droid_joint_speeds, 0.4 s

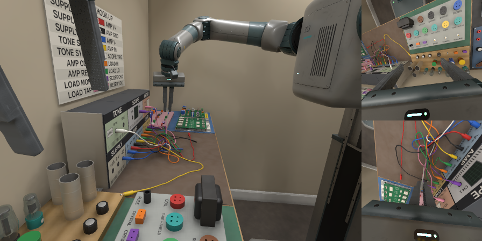R joints 103 35 -118 110 -96 83 -28, 584 -253 171, 7 -30 -95, 98 21 1, 10. L joints 122 58 -125 91 -57 74 -162, 616 385 314, 3 -33 -94, 9 94 -33, 128. Torso joints 760. Base. Camera 463 610 367, 6 -96 -28, -100 -8 3

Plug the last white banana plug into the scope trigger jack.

[0.07, -0.12, 0.05, 0.12, -0.15, -0.17, -0.87, 1.00, 0.00, 0.00, 0.00, 0.00, 0.00, 0.00, 0.00, 0.00, 0.000, 0.000, 0.000, 0.000]
